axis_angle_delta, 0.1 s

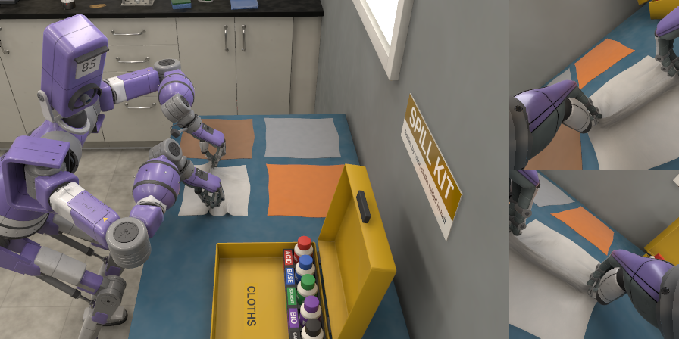R 504 -94 831, 1 0 -100, 100 -1 1, 0, tips 15 43 122, 24 56 125, 6 56 124, -10 43 56. L 508 88 845, 0 1 -100, -100 1 0, 0, tips 14 -47 121, 23 -53 126, 3 -47 123, -12 -47 122. Base. Camera 623 -1212 1838, 1 78 -62, 100 -2 0

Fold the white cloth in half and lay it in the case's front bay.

right position: 0.0 0.0 1.3; rotation: 0.06 1.00 0.00 0.5; gripper: 0.0; thumb: 0.2 1.4 -0.6; index: -0.2 -0.8 -0.3; middle: 0.0 -0.6 -0.3; ring: 0.0 0.0 0.0
left position: -0.1 0.0 0.7; rotation: 0.50 0.04 0.86 0.1; thumb: 0.5 -2.4 -1.4; index: -0.5 2.5 -1.2; middle: 0.1 0.6 -0.3; ring: 0.0 -0.1 0.0
base: 0.0 0.0 0.0
